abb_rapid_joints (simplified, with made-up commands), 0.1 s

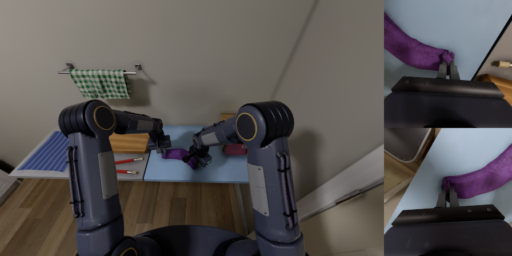R joints -31 52 -12 99 -13 34 80, 463 -19 795, 6 6 -100, 72 69 9, 7. L joints -4 48 -4 89 -18 43 25, 528 174 795, 2 -8 -100, -18 98 -8, 6. Torso joints 468. Base. Camera 54 3 1483, 70 2 -71, 3 -100 0
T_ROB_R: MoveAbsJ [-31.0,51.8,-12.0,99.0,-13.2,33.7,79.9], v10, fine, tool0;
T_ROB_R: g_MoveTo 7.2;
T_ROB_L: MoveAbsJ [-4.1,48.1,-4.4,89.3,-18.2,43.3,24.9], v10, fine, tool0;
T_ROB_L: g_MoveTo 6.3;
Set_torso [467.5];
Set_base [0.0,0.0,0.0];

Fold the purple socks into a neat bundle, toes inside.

T_ROB_R: MoveAbsJ [-31.2,51.2,-11.5,97.9,-13.5,36.3,78.8], v50, fine, tool0;
T_ROB_R: g_MoveTo 8.2;
T_ROB_L: MoveAbsJ [-0.9,47.6,-1.9,89.7,-16.3,42.4,21.9], v150, fine, tool0;
T_ROB_L: g_MoveTo 0.0;
Set_base [0.0,-0.1,0.0];
